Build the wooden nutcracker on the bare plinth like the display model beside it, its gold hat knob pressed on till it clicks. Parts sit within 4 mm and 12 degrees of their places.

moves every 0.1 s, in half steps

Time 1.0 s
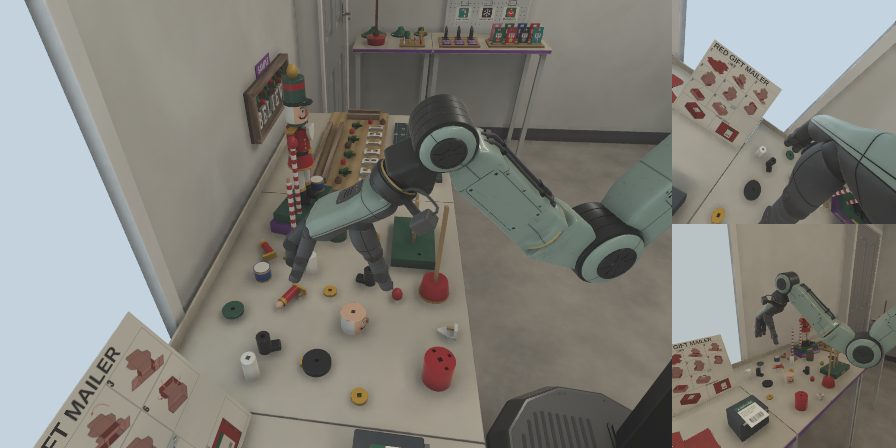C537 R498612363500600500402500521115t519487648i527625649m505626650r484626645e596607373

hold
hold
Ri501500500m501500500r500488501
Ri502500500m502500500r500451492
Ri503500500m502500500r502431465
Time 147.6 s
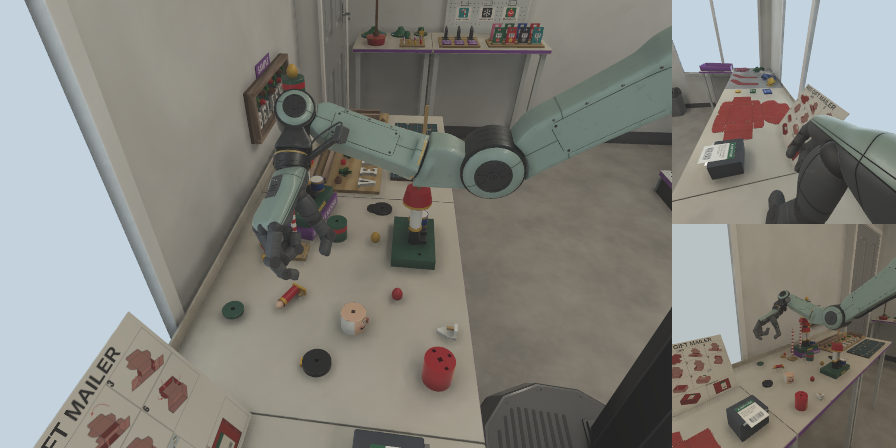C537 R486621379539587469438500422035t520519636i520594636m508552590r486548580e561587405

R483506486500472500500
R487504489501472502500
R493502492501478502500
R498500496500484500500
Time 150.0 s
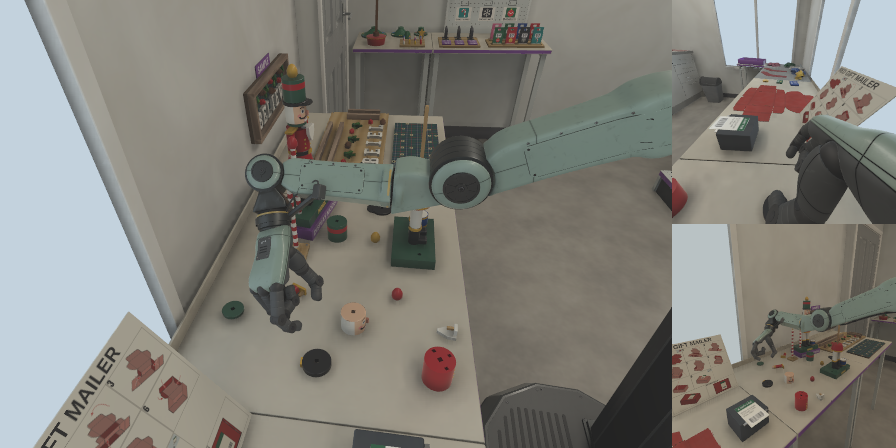C537 R483648377546586479458500409035t520519636i520594636m508552590r486548580e550592403

R500532500e500534500
R500534500e498534501
R500534500e498536501
R500536500e500538500
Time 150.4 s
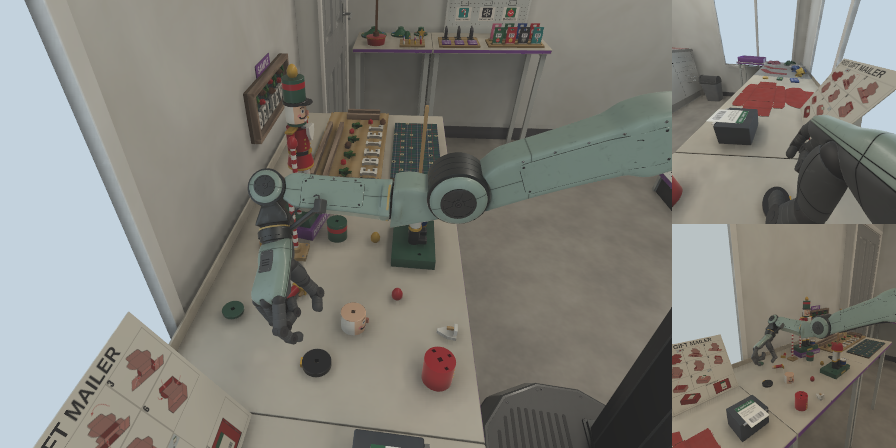C537 R483656377546586479458500409035t520519636i520594636m508552590r486548580e550600403

R500534500e500538500
R500538500e500536500
R500538500e500536500
R500536500e500536500
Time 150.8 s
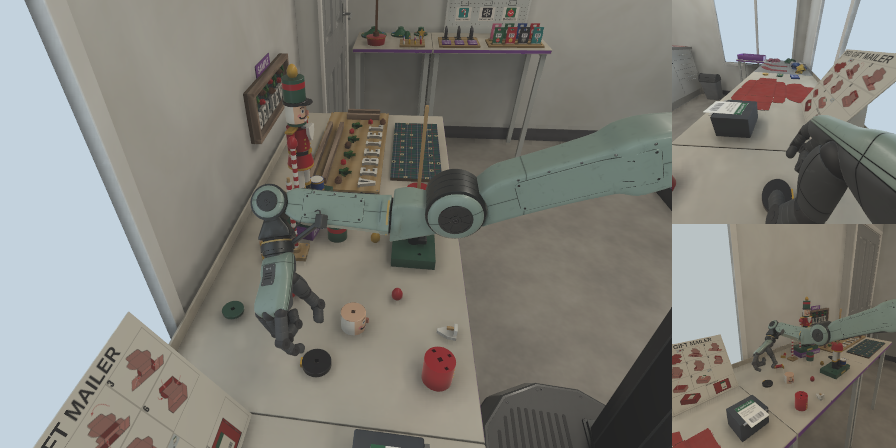C537 R483664377546586479458500409035t520519636i520594636m508552590r486548580e550608403

R500532500e500536500
R500532500e500536500
R500536500e500536500
R500536500e500536500
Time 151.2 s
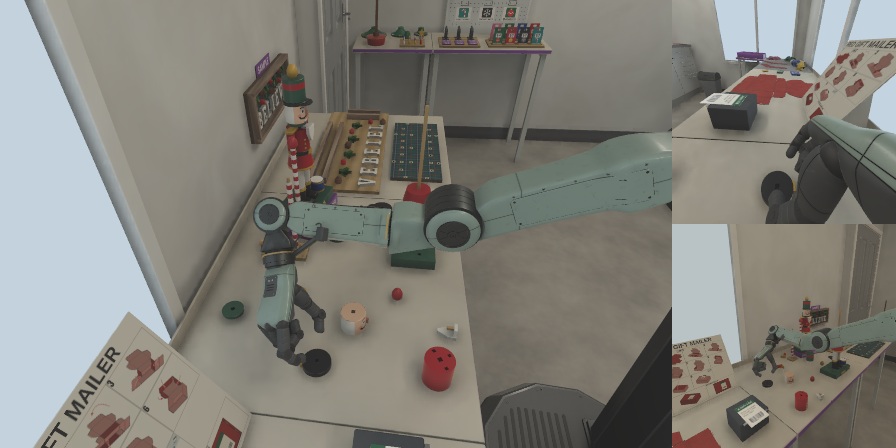C537 R483672377546586479458500409035t520519636i520594636m508552590r486548580e550616403

R500536500e500536500
R500534500e500536500
R500530500e500538500
R500520500e500536500
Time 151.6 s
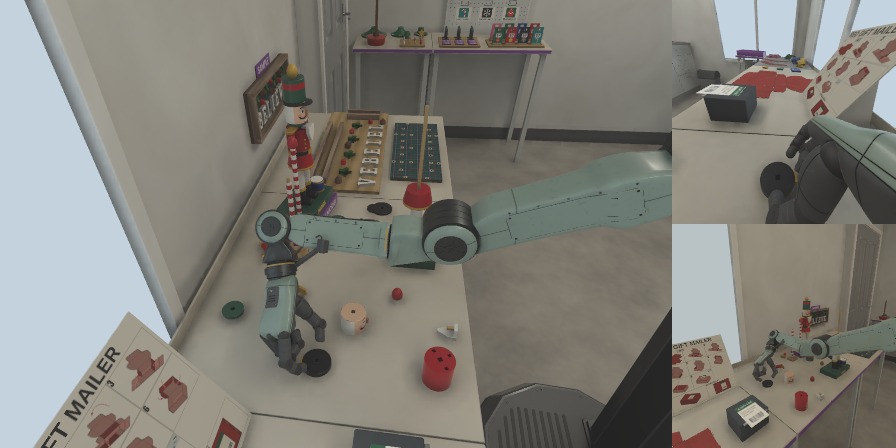C537 R483679377546586479458500409035t520519636i520594636m508552590r486548580e550624403

R502510499e500524500
hold
hold
hold
hold
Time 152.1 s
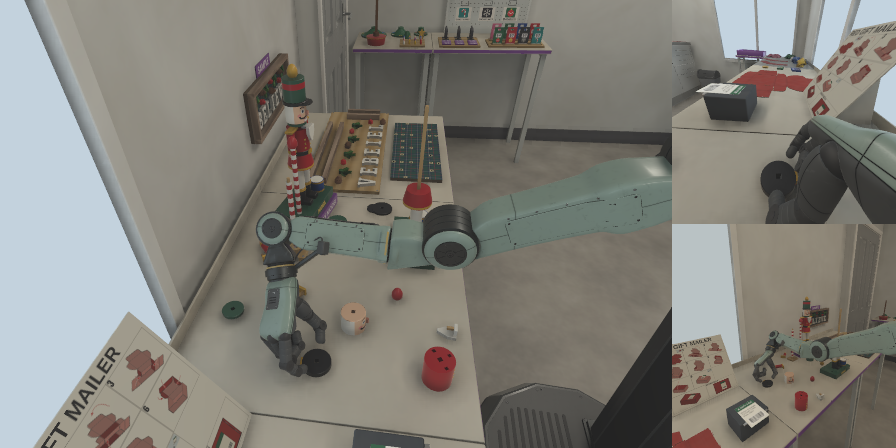C537 R483679377546586479458500409035t520519636i520594636m508552590r486548580e550627403

hold
hold
hold
R500508500498496501500
R501516497499494503500
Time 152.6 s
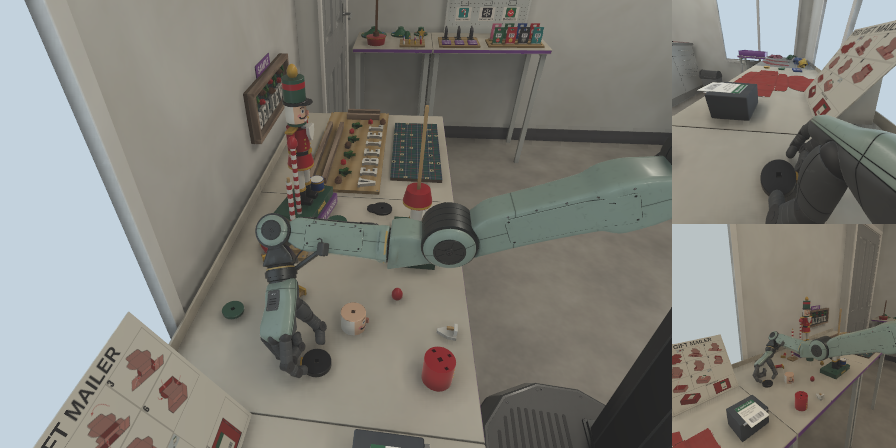C537 R483681377546586479460500408035t520519636i520594636m508552590r486548580e549626403

R504520495
R509522495
R510518497
R509516495
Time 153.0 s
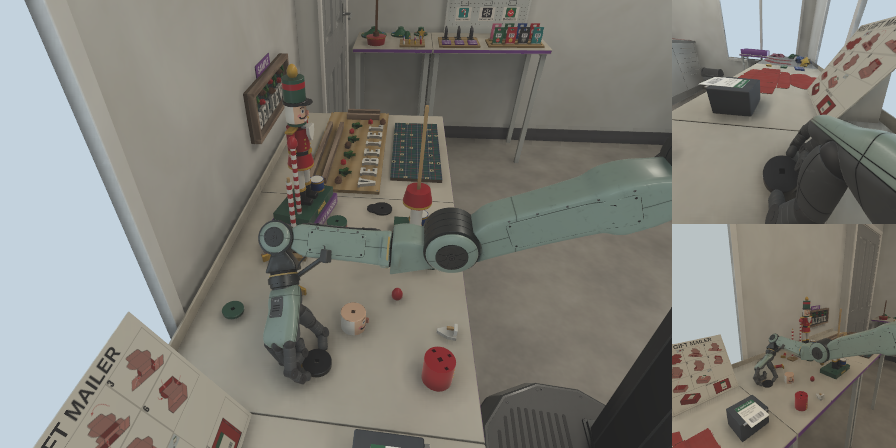C537 R485684376545587480461500408035t521519635i520594636m508552590r486548580e551628403

hold
R504512498i500499501
R504512498499500498500
hold
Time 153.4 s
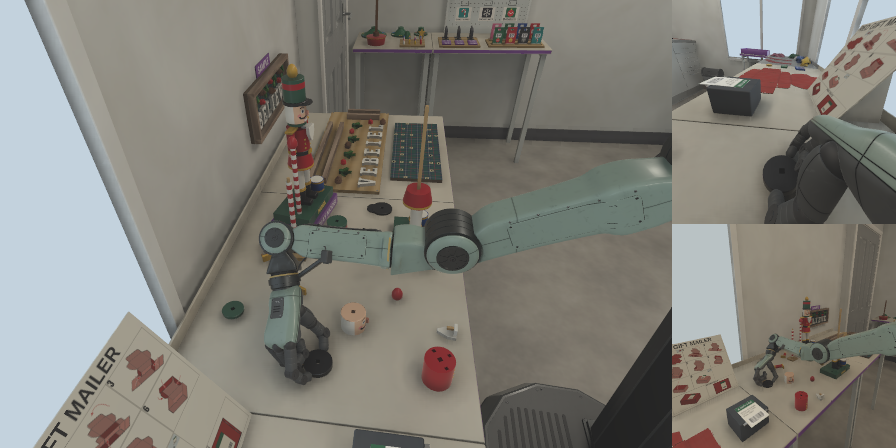C537 R485684376545587480461500408035t521519635i521594636m508552590r486548580e551629402

Rt498500501
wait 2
R506512499
R507512496t498500501
R507512496
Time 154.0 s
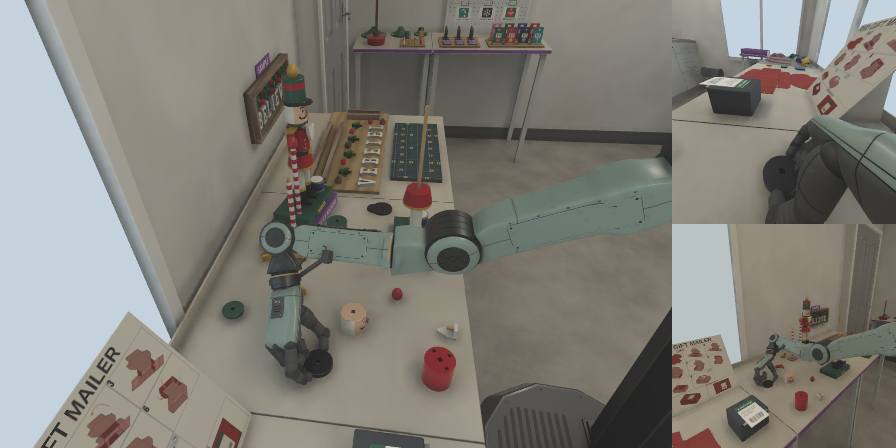C537 R485684376545587480461500408035t521519635i521593637m508552590r486548580e551630402

Rt498500501
hold
hold
Rt500503500i500498500m500500499r500500499
Rt501506499i501495499m500500496r500500497
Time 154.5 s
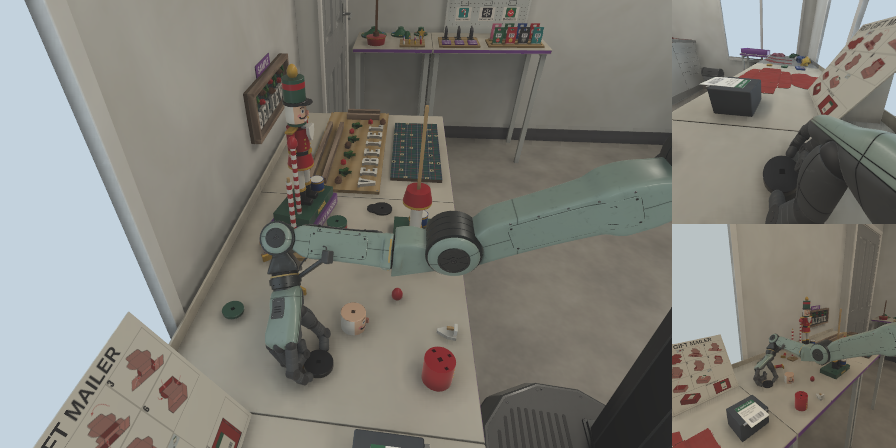C537 R485684375545587481461500408035t520519635i520593637m508552590r486548580e551630402

Rr500500496
Rm500500496r500500496
Rt499505499i500495499m500500496r500500496
Rm500500496r500500497
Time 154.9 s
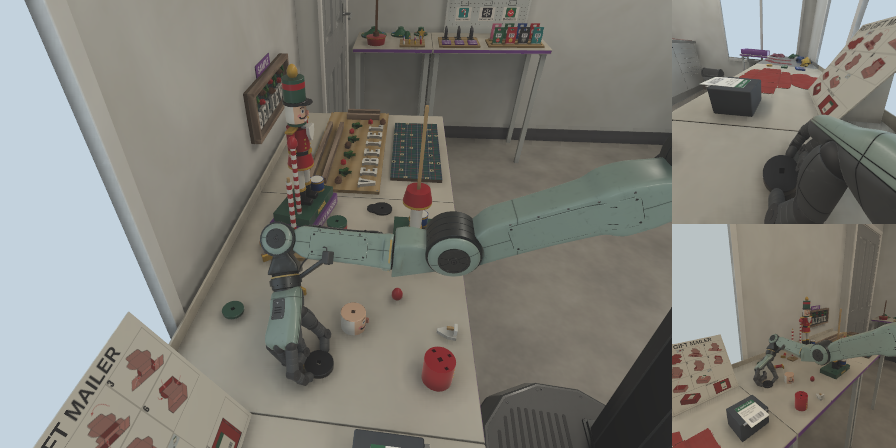C537 R485684375545587480461499408034t522520634i521593636m508553584r487548575e552630402

R504504500m500500496r500501497
R504494500m500500496r500501497
R503484501
R500476500m500500497r500501497
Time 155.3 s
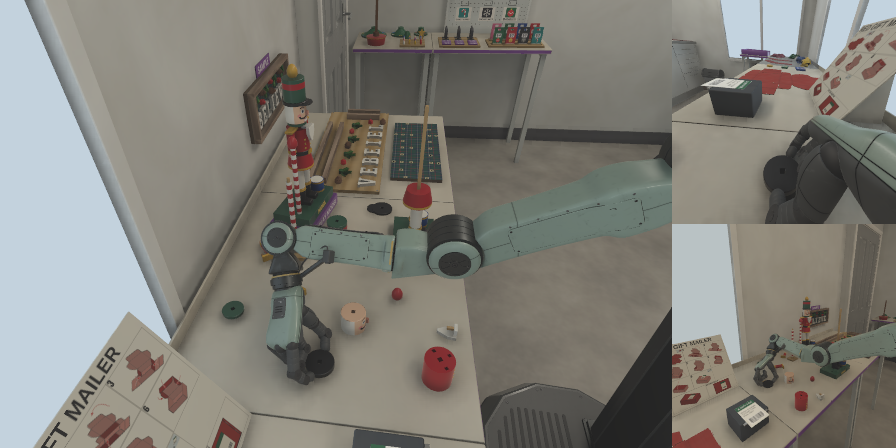C537 R486683375546587480461500408034t520520634i521593636m508553579r486549571e552632402

R500478500
Rm500501497r500501498
hold
Rm500501499r500501499
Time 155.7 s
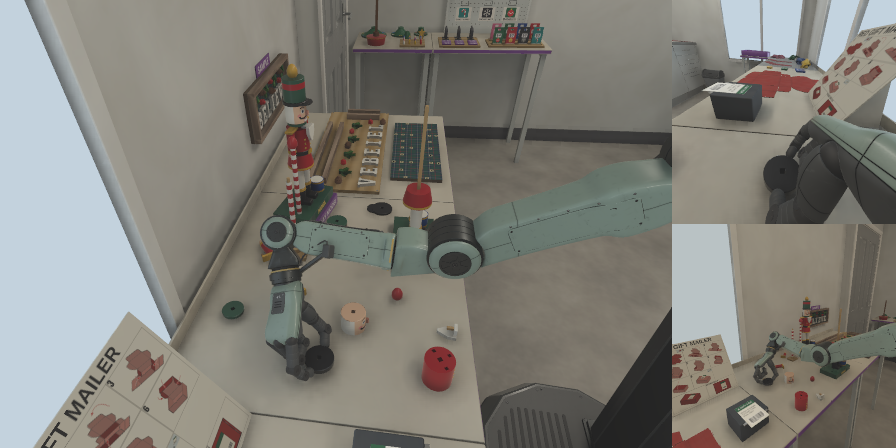C537 R486680375546587480461500408034t520520634i521593636m508553576r486551568e552632402

hold
R500498500
R500492500e500492500
R500486500e500484500
R500478500e500478500
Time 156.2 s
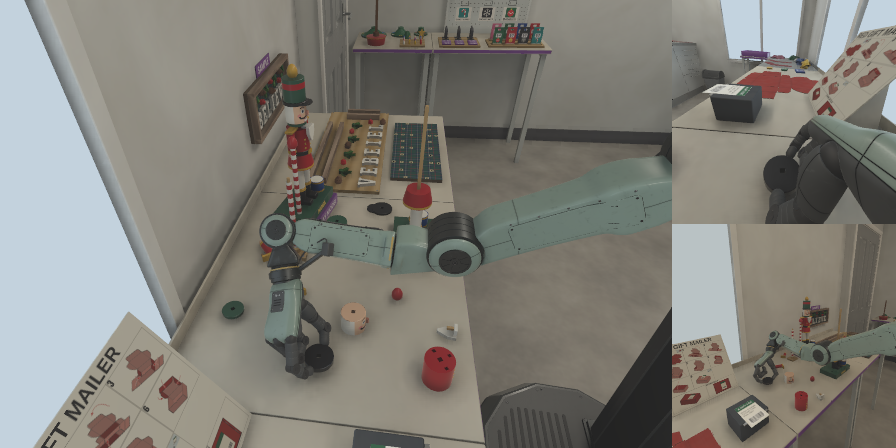C537 R486678375546587480461500408034t520520634i521593636m508554576r486551568e552630402

R501472502e500472500
R500464500e500464500
R500458500e500460500
R500452500e500460500
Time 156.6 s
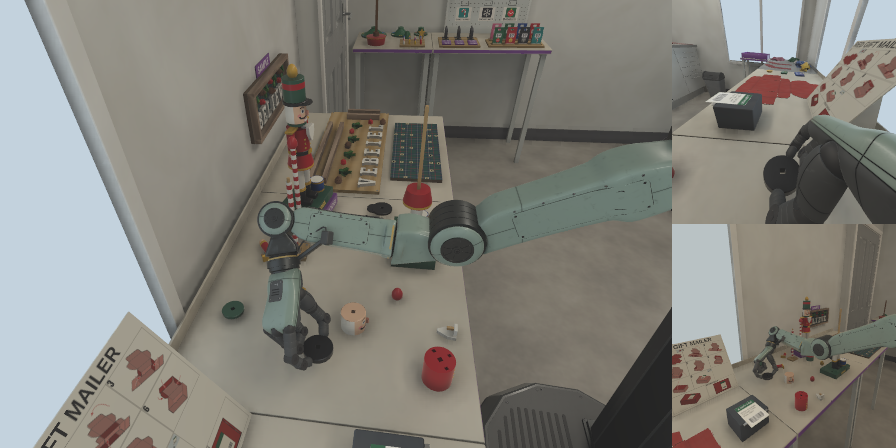C537 R486671375546587480461500408034t520520634i521593636m508554576r486551568e552623402

R500452500e500460500
R500456500e500460500
R502460499e500460500
R502458499e500458500
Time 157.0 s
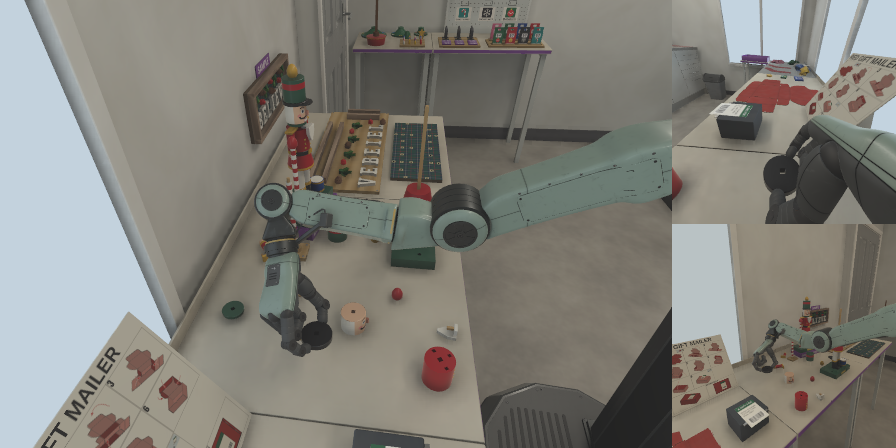C537 R486661375546587480461500408034t520520634i521593636m508554576r486551568e552614402

R500458500e500456500
R500458500e500458500
R501458502e500460500
R500460500e500458500
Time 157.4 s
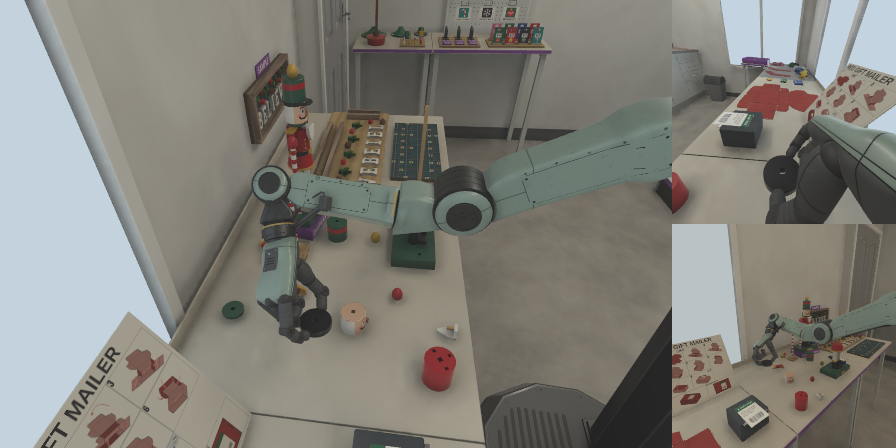C537 R486651375546587480461500408034t520520634i521593636m508554576r486551568e552605402

R500460500e500458500
R500460500e500458500
R500458500e500458500
R500458500e500458500
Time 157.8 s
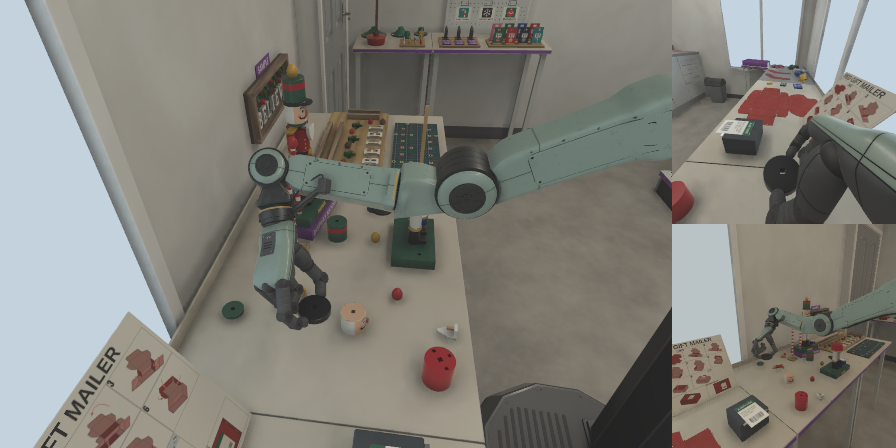C537 R486642375546587480461500408034t520520634i521593636m508554576r486551568e552595402

R500456500e500460500
R500462500e500460500
R500462500e500460500
R500460500e500460500
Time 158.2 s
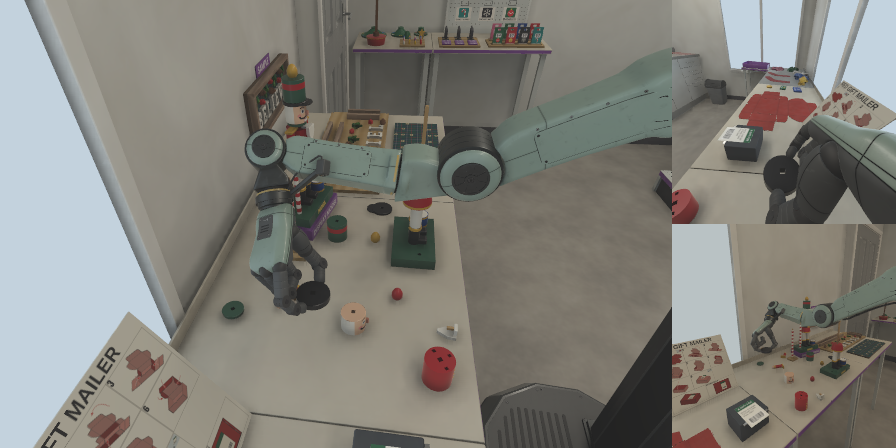C537 R486633375546587480461500408034t520520634i521593636m508554576r486551568e552586402

R500460500e500460500
R500460500e500460500
R500460500e500460500
R500460500e500460500
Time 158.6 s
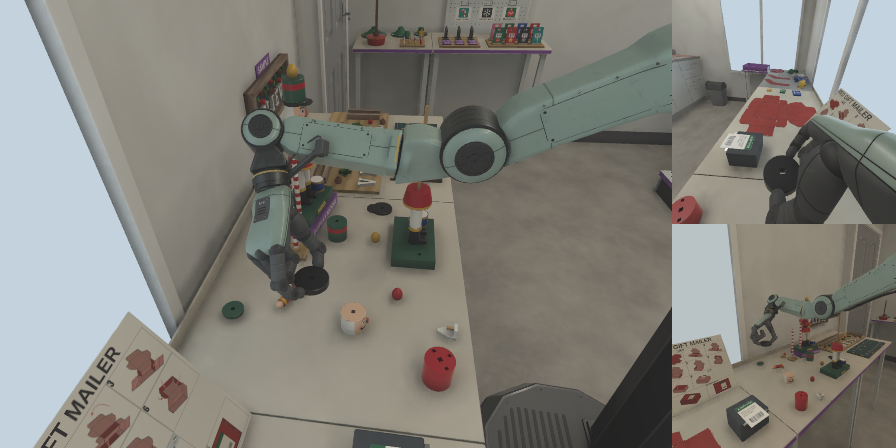C537 R486624375546587480461500408034t520520634i521593636m508554576r486551568e552577402

R502462499e500460500
R502458499e500458500
R500454500e500456500
R501456502e500456500
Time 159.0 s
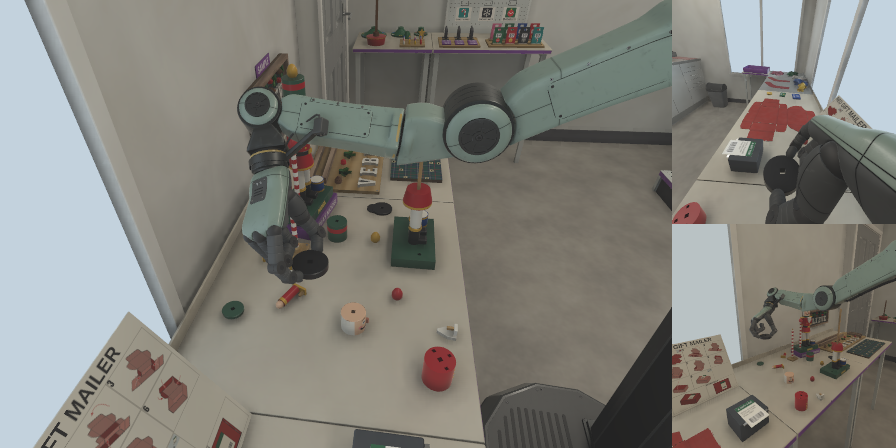C537 R486615375546587480461500408034t520520634i521593636m508554576r486551568e552568402

R501458502e500456500
R500458500e500456500
R500458500e499456498
R500456500e500456500
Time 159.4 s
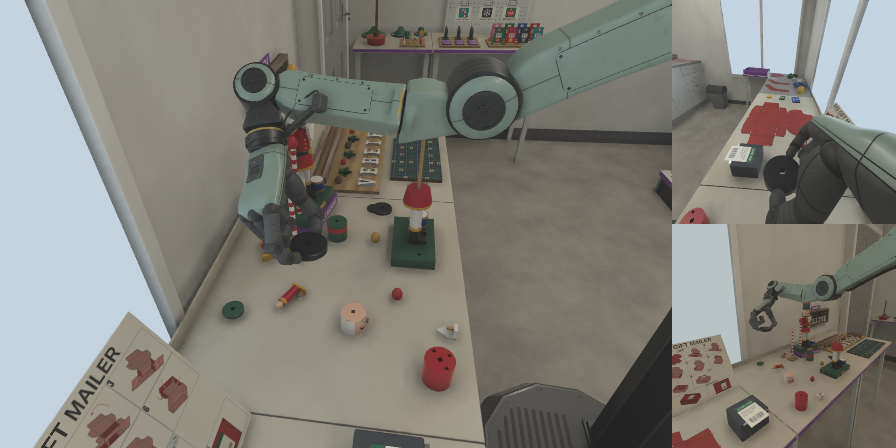C537 R486605375546587480461500408034t520520634i521593636m508554576r486551568e552558402

R500458500e500456500
R500464500e500456500
R500472500e500460500
R500478500e500472500
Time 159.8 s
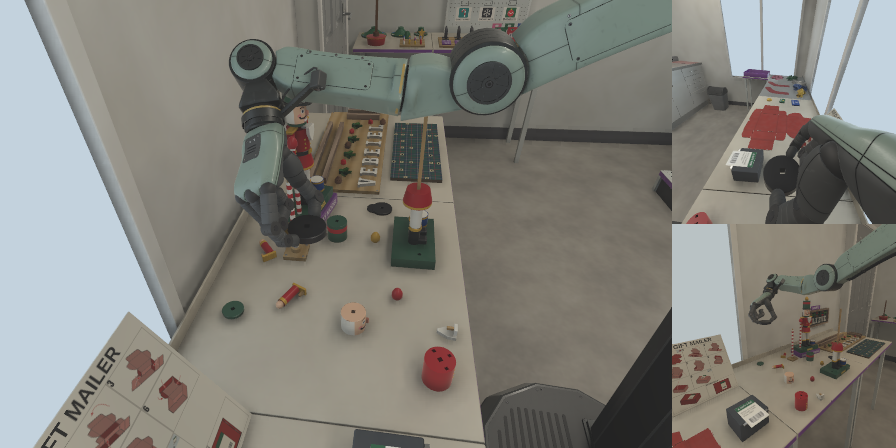C537 R486597375546587480461500408034t520520634i521593636m508554576r486551568e552549402

R500486500e500486500
R500492500
hold
hold
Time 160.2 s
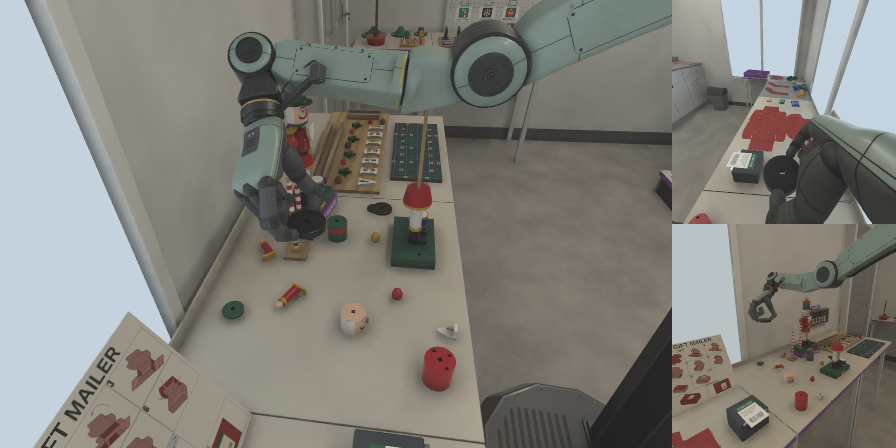C537 R486596375546587480461500408034t520520634i521593636m508554576r486551568e552547402

hold
R500498500500506500500
R501498502500512500500
R505498509500520500500
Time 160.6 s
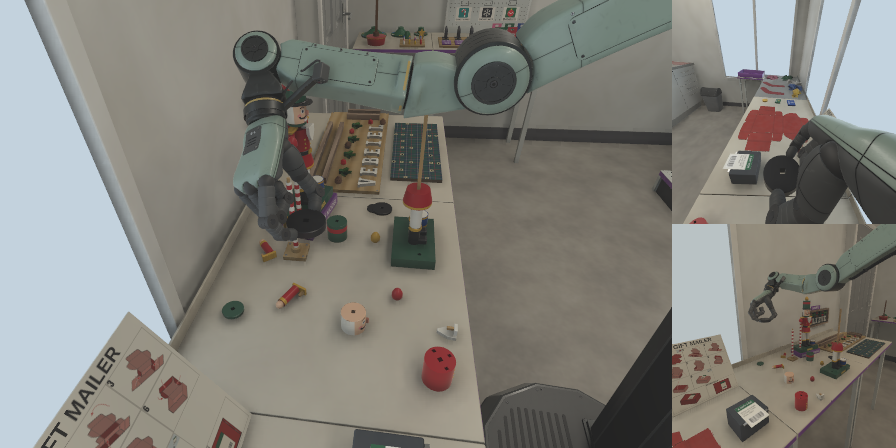C537 R486595375544587477455500411034t520520634i521593636m508554576r486551568e554550402

R509498513500526500500
R517496518499532498500
R521492525499536498500
R523490529499538498500
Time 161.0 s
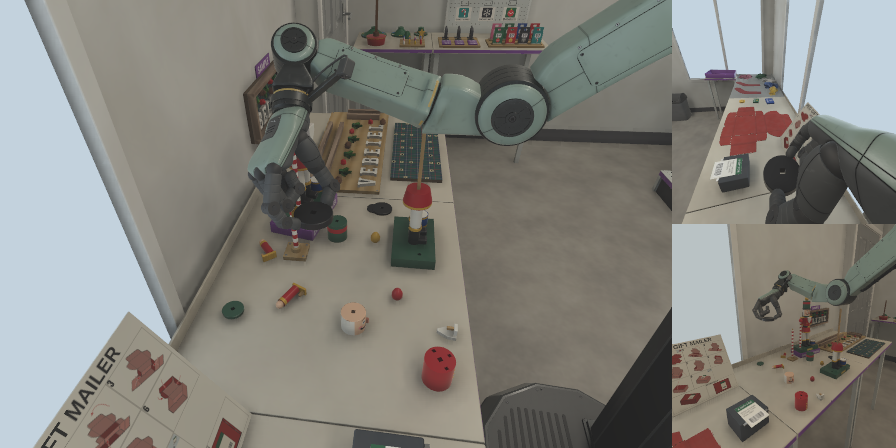C537 R489594380537587467433500425034t520520634i521593636m508554576r486551568e565564405

R524490532499538498500
R525488534500536500500
R526486536500536500500
R528486535497536499500
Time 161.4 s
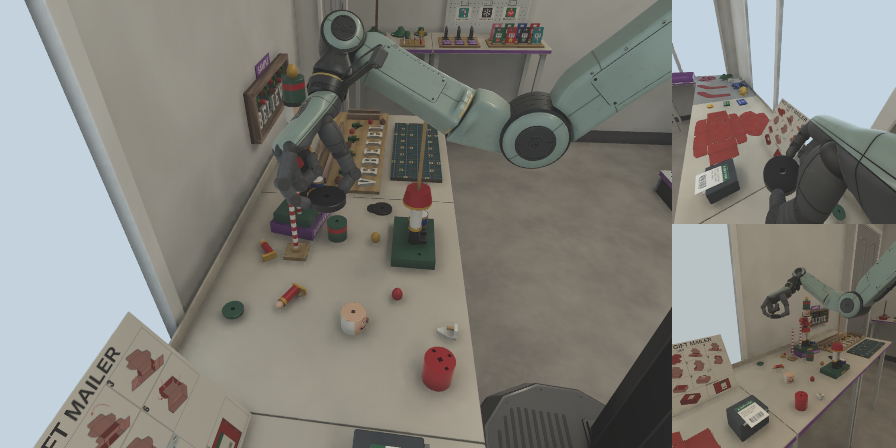C537 R495591387526587457415500448034t520520634i521593636m508554576r486551568e578575407

R529486536497536499500
R527484537500536500500
R527484537502538499500
R529484536499538498500
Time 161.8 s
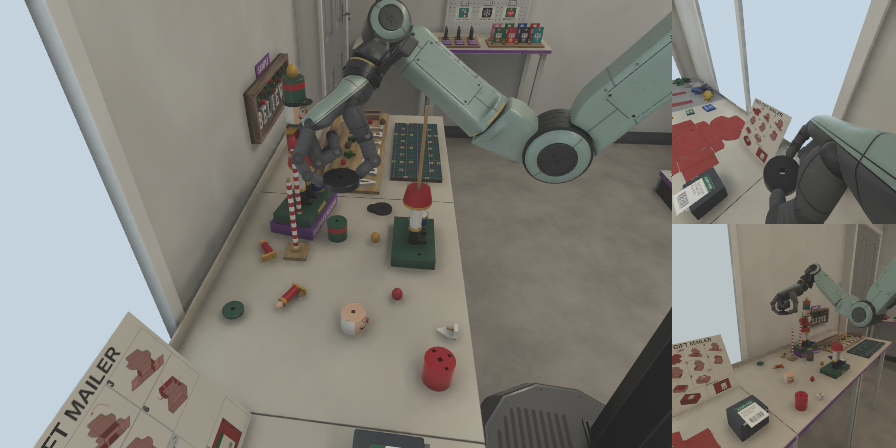C537 R500588395512586451403499475034t520520634i521593636m508554576r486551568e589583407

R528482535499536498500
R528482535500536500500
R528484535500536500500
R529484536502536499500
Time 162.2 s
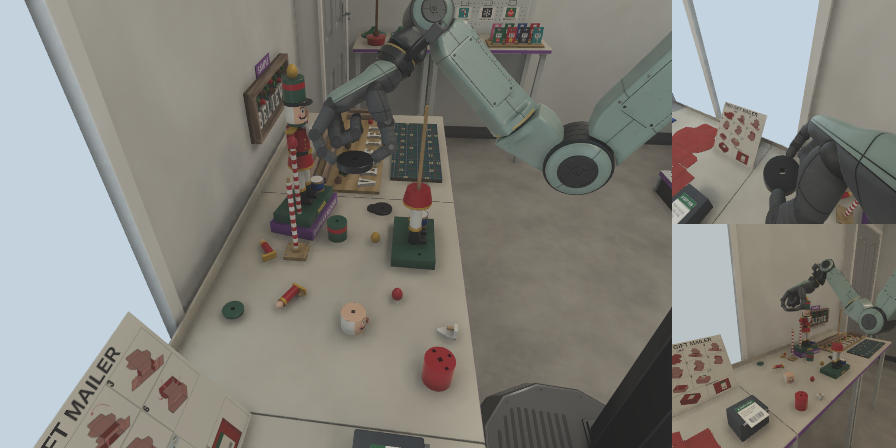C537 R506584403498586449400499503034t520520634i521593636m508554576r486551568e599588406

R528484535502536499500
R528484535499536498500
R528484535499536498500
R528486535502536499500t501505500
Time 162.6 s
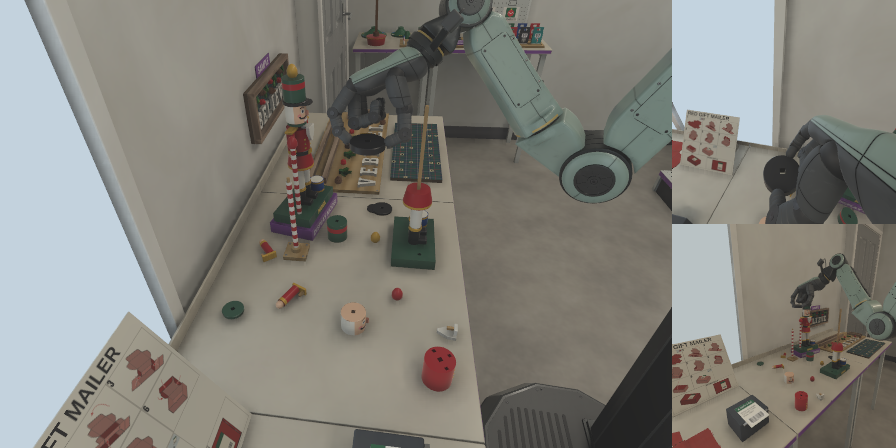C537 R512580411484586452405500531034t520520634i521593636m508554576r486551568e606592404

R528488535502536499500
R530488534500538500500
R530488534500538500500
R528488535502536499500
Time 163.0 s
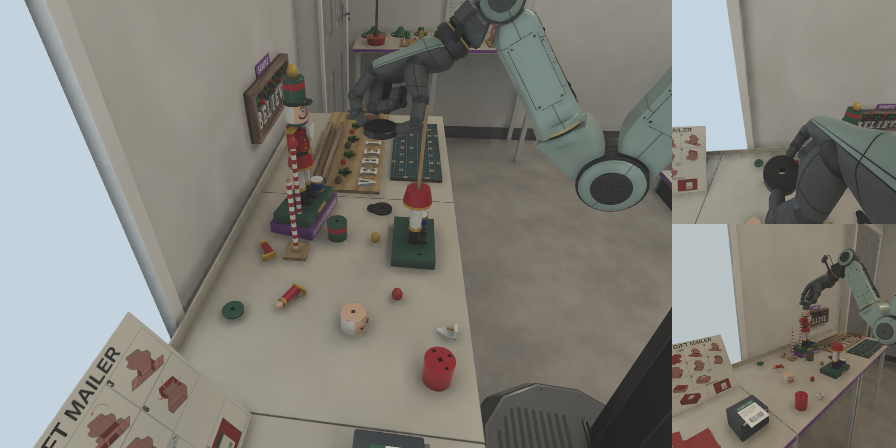C537 R518578419470586459418499558034t521520635i521593636m508554576r486551568e613594402

R530490534501536497500
R531490536501536497500
R529492536502536499500
R531494536502538499500
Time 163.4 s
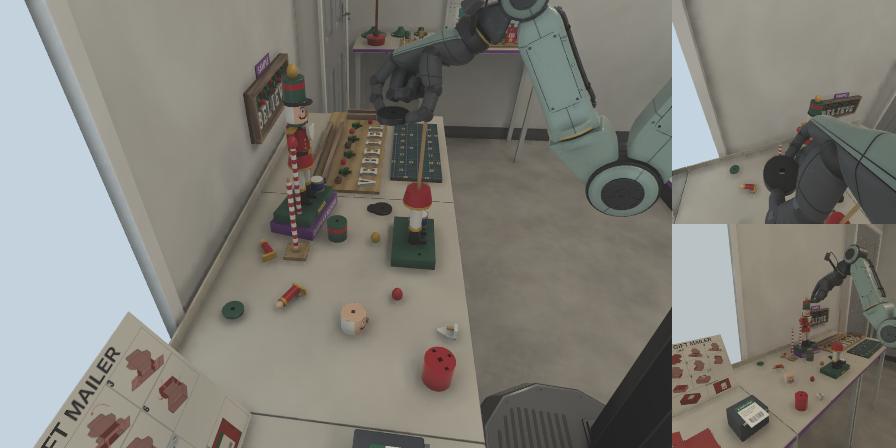C537 R525576427460586469438500578034t521520635i521593636m508554576r486551568e616595399

R532496537500538500500
R532498537499536498500
R533500539501538497500
R534500541502538499500
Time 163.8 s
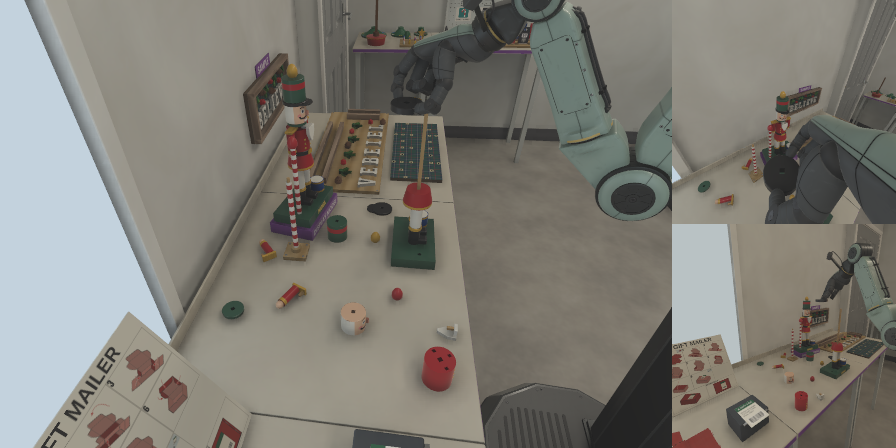C537 R532575436453586481463500593034t521520635i521593636m508554576r486551568e619596397

R536502542502536499500
R536506542501538497500
R537508543501538497500
R538510545501538497500
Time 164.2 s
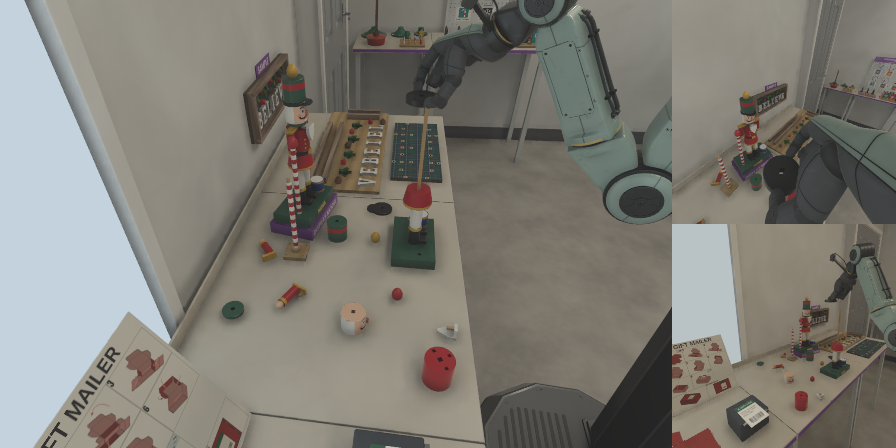C537 R541576447450586495491500600034t521520635i521593636m508554576r486551568e622597396

R539514547501538497500
R541518546500538500500
R541520546500538500500
R541520546501538497500
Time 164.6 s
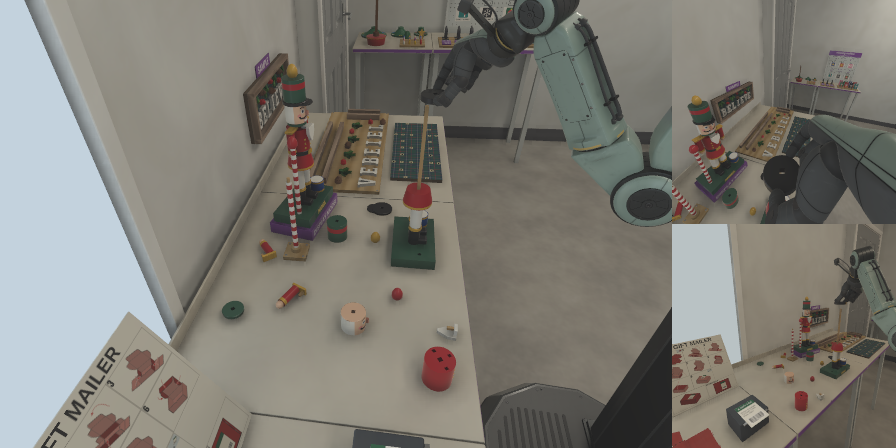C537 R550580457451586510520501598034t521520635i521593636m508554576r486551568e625598395

R536520542501536497500
R527518533502534499500
R519514522502530499500
R510508510500522500500
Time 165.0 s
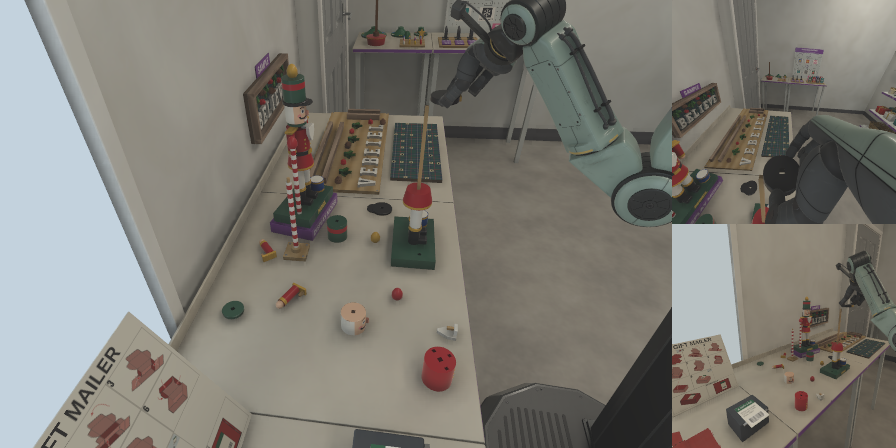C537 R556583464455586522543500590034t521520635i521593636m508554576r486551568e625598395

R504504503500514500500
hold
R500500500
hold
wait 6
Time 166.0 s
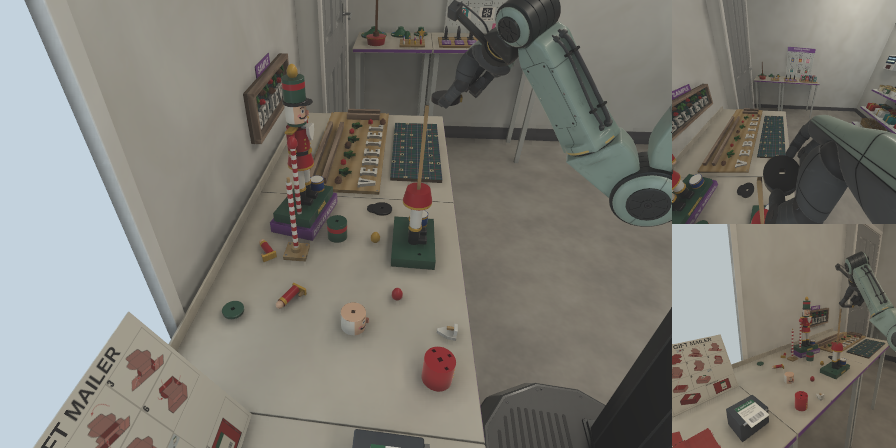C537 R556583465456586524547500588034t521520635i521593636m508554576r486551568e624597395

R489500501500504500500
R480500502500508500500
R470500503500510500500
R466500505498510501500
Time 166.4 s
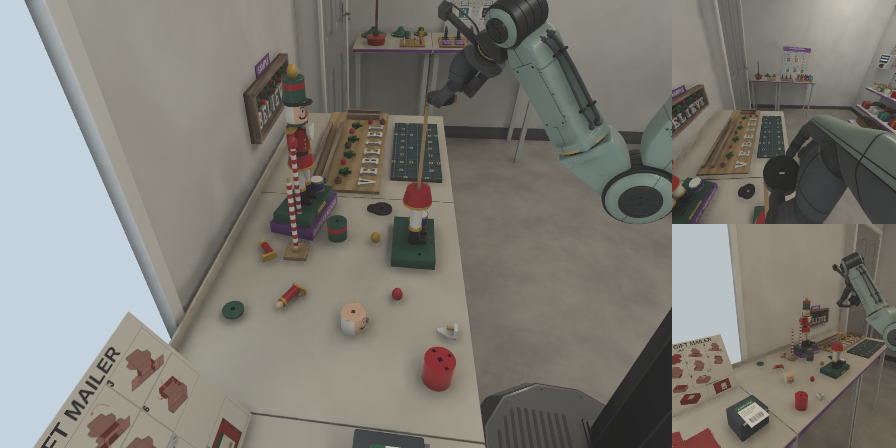C537 R552583465457586526551500586034t521520635i521593636m508554576r486551568e620597396

R470500503498510501500
R478502501500508500500
R488506502
R494510501
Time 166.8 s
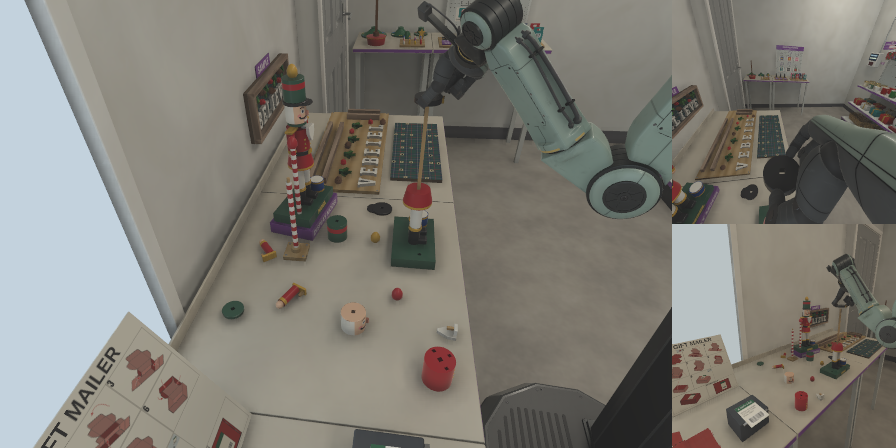C537 R547584466458586528556500583034t521520635i521593636m508554576r486551568e615595398

R500510500
R500510500
R500510500
R500510500
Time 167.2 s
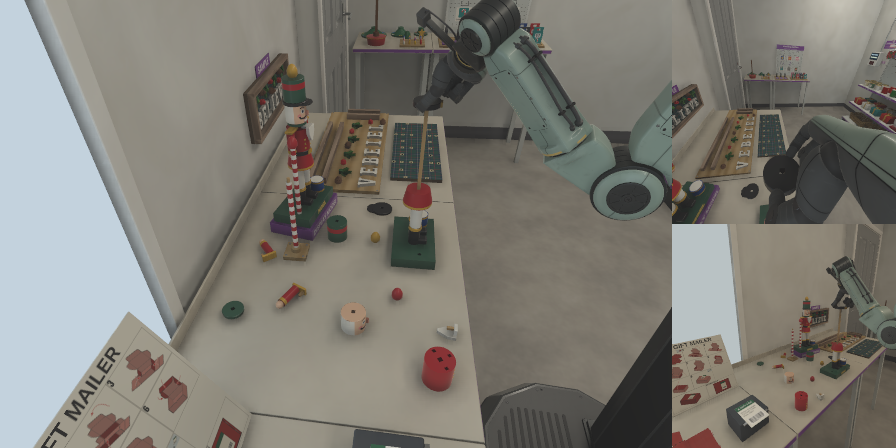C537 R547587466458586528556501583034t521520635i521593636m508554576r486551568e617596397

hold
hold
hold
R502510499
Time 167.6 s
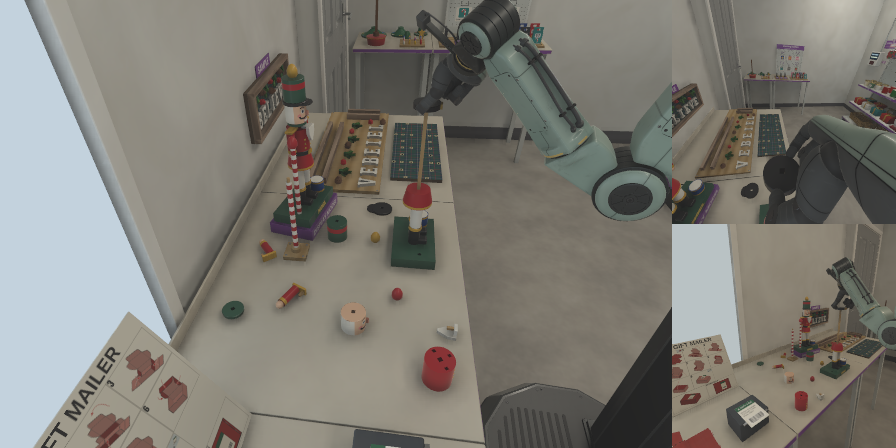C537 R547587466458586528556501583034t521520635i521593636m508554576r486551568e617596397

R502524499
R500536500
R500546500t500506498i501496500
R500552500
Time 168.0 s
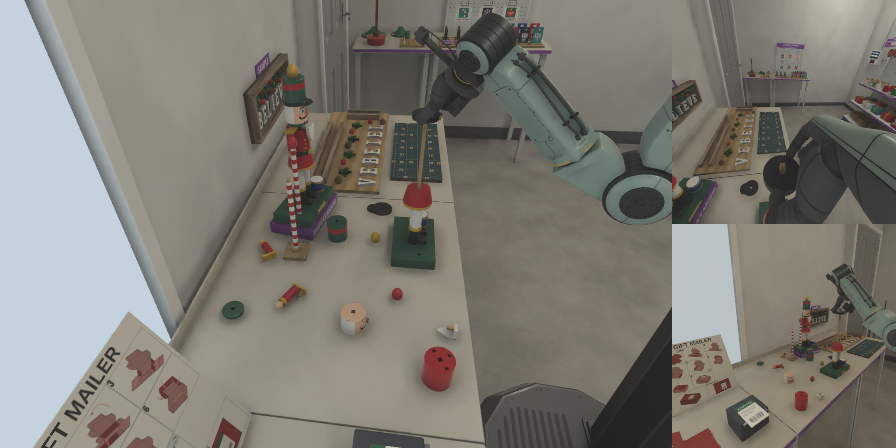C537 R547595466458587528556500583034t521520635i521593636m508554576r486551568e622597395

R500554500
R500556500
R502556499
R502556499
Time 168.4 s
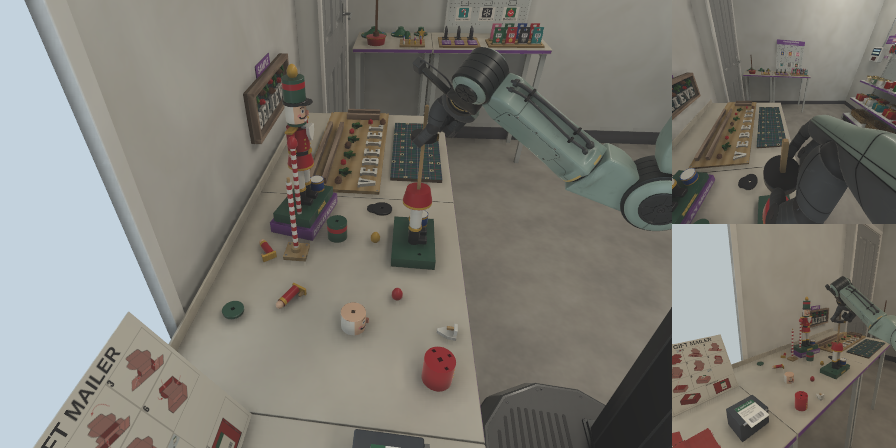C537 R547607466458586528556501583034t521521634i521594637m508554576r486551568e628598392

R500556500
R500556500
R500556500
R502556499
